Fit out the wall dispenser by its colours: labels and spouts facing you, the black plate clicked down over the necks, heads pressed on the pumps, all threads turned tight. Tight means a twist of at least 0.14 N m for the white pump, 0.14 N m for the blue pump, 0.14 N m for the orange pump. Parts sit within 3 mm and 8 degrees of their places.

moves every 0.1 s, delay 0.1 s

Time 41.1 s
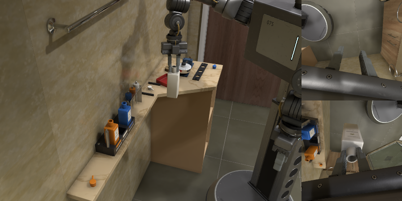C533 R525657546502598480599500510023e524580620 L598667411500600500435500424038e650574389

hold
R486501494500510500500
R470503489500520500500
R455505483500530500500
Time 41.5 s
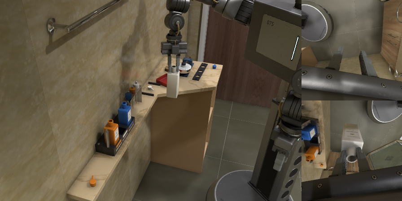C533 R523657545501598480600500506023e524580620 L598667411500600500434500424038e650574389

R447506480500535500500
R442507478500538501500e493498466
R442507478500539501500e495493460
R442506479500540501500e495497456
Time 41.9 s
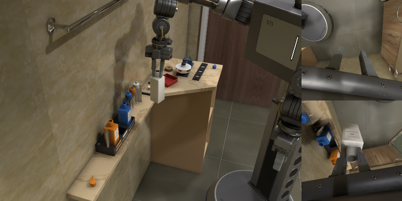C533 R503660538493598482592499460023e521581609 L598667411500600500434500424038e650574389

R442506480500540501500e495505452
R441508481500540501500
R442512482500539501500
R450521485500538501500
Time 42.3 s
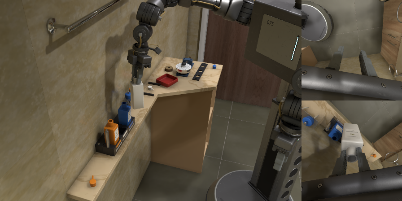C533 R479663530484598489557500418023e519582589 L598667411500600500435500424038e650574389

R459531489501536501500
R472543493501529502500
R484551496500520502500
R492550499500511501500
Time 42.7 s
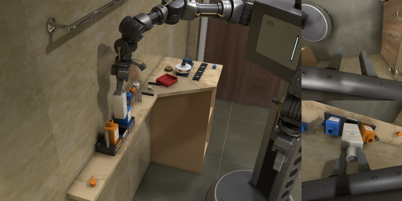C533 R462675525481598498511500401023e521595565 L598667411500600500434500424038e650574389

R497543501
R499526500
hold
hold
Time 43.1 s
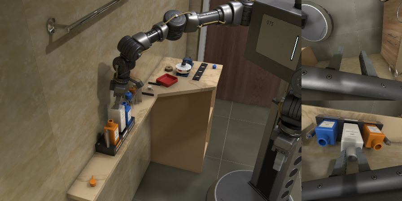C533 R460692525480598500502501400023e523608558 L598667411500600500434500424038e650574389

hold
hold
R500506501
R500512501
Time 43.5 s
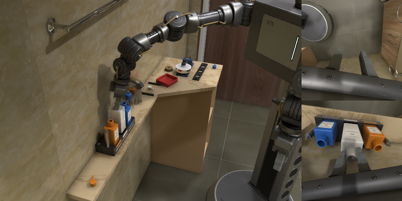C533 R460692524480598500502501400023e523609558 L598667411500600500434500424038e650574389

R500515500
R500514500
R501514500
R501514500
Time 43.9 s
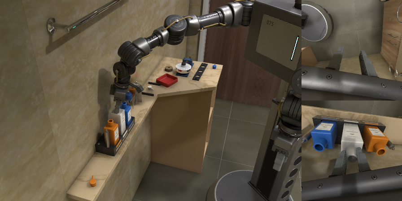C533 R460697525480598500502501400023e524613556 L598667411500600500434500424038e650574389

R500514500
R500513500
R500508500
hold
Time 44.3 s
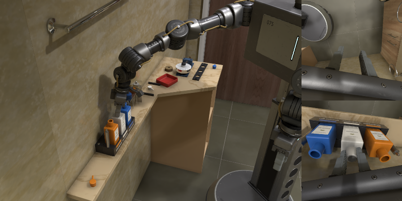C533 R460703525480598500502501400023e526618554 L598667411500600500434500424038e650574389

hold
hold
R500500500500500500535
hold
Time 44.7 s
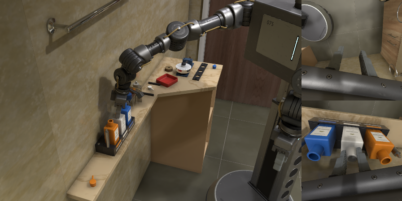C533 R460704525480598500502501400023e526618553 L598667411500600500434500424038e650574389

R500500500
hold
hold
hold
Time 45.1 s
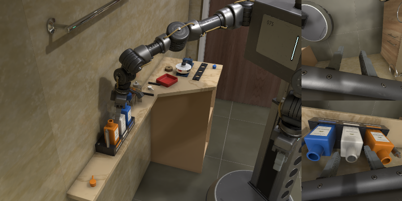C533 R460704524480598500502501400058e526619553 L598667411500600500434500424038e650574389

R500497500
R500485501
R502472504500499500500
R511470515500497499500
R520474527499495498500
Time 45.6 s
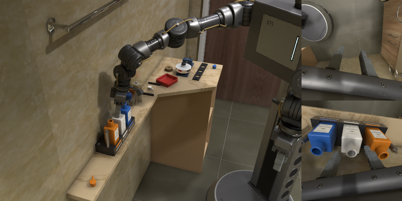C533 R460698525480598500502501400058e524614557 L598667411500600500434500424038e650574389

R527480537499493497500e484475575
R533487545500491497500e490482575
R539495551501491496500e496488575
R541499554501491496500e502494573
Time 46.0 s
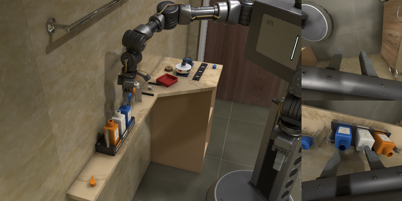C533 R470690538482598498511500401058e517603585 L598667411500600500434500424038e650574389

R541500555501491496500e507497570
R541501555501490496500e511498566
R541502555501490495500e515498562
R541502555501491495500e519497558
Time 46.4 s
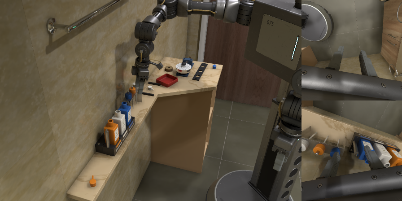C533 R485689560486599497524501403058e519602614 L598667411500600500435500424038e650574389

R541502555501491496500
R541501554501491496500
R541501554502491496500
R542501555502491496500
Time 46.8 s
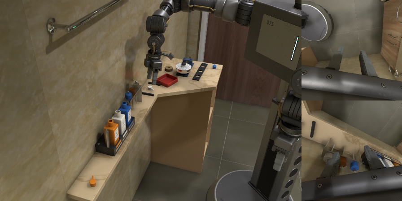C533 R501689581491599496537500407058e528601637 L598667411500600500434500424038e650574389

R541501555502490496500
R540501555502490496500
R540501555502491496500
R540500554502491497500
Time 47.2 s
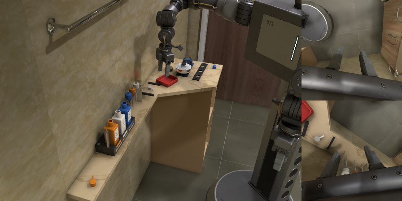C533 R517689604495600498549500413058e543603658 L598667411500600500434500424038e650574389

R540500554502491497500
R540500553502491497500
R540501553502491497500
R539501553502491497500e559498528
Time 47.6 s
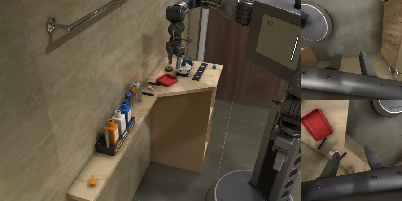C533 R533689626499600500560500420058e564606674 L598667411500600500434500424038e650574389

R539501554502491497500e559485522 Le500499500
R539500554502491497500e556472516
R540500555503491498500e552461510
R538499554503491498500e547457505
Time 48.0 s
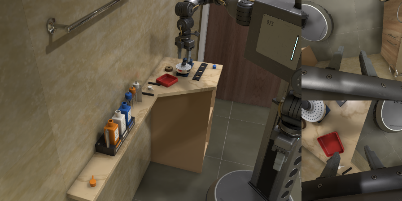C533 R549690648503600502569499428058e588601684 L598667411500600500435500424038e650574389

R538499554503491498500e544463501
R538500554502490498500e547476500
R538503553502490498500e544486499
R538510552502491498500e536493498
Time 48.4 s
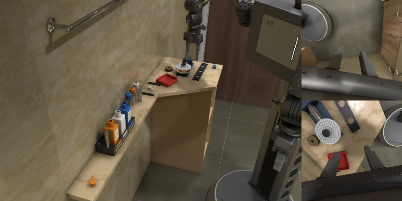C533 R565689670505600507578500438058e607587685 L598667411500600500434500424038e650574389

R536521550503491498500e528501499
R531534543503491499500
R524546534503490499500
R516555524503490498500
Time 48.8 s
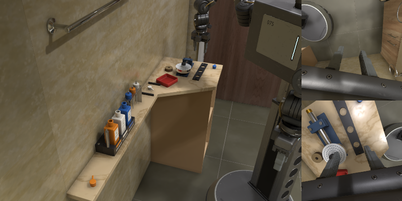C533 R579698690507599510586500448058e619587685 L598667411500600500434500424038e650574389

R509557515503491498500e485535505
R504550507503493499500e489538504
R501536502502495500500e495530502
R500518499501497500500
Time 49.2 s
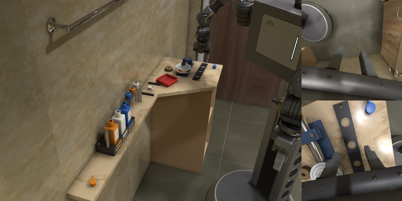C533 R584719697507599515591499459058e615600687 L598667411500600500434500424038e650574389

hold
hold
hold
R500509501
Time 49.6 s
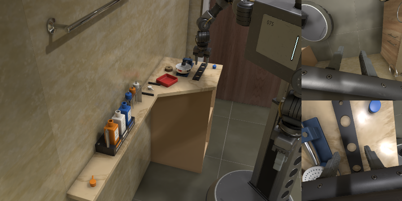C533 R584724697507599516592500462058e614604687 L598667411500600500434500424038e650574389

R499518501
R499524501
R499524501e501524499
R499520501501500500500e515531497
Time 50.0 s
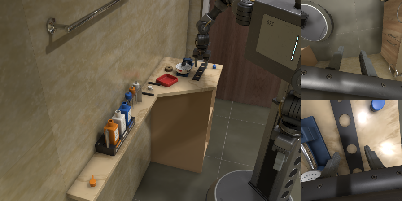C533 R584730697507599516592500461058e612608687 L598667411500600500434500424038e650574389

R500515500e524533495
R501508498500500500500e516521496
Re508510498
hold
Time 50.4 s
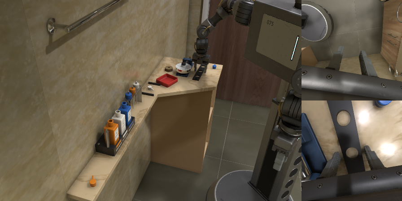C533 R584737697507598516592500461058e618620686 L598667411500600500434500424038e650574389

hold
hold
R500500501500500500476
hold
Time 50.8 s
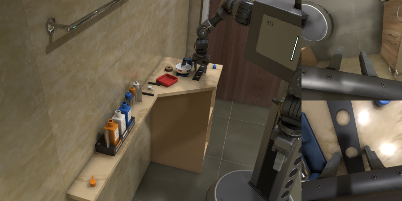C533 R584737697507598516592500462058e619620685 L598667411500600500434500424038e650574389

R500500500
hold
hold
hold
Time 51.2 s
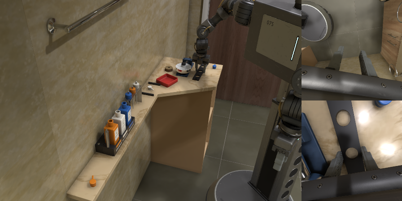C533 R584737697507598516592500462043e618620685 L598667411500600500434500424038e650574389

R500491500500498500500
R500476500500495500500
R500459500500490500500
R499445499500482500500
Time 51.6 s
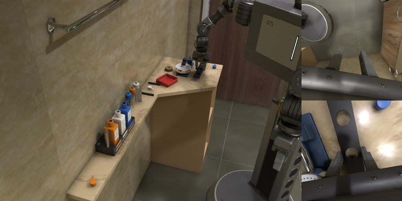C533 R583730697506598516594500466043e619617686 L598667411500600500434500424038e650574389

R496437494500476500500e518451498
R491435488500474500500e518455496
R484442479500475500500e509461496
R475450469500474500500e496468497
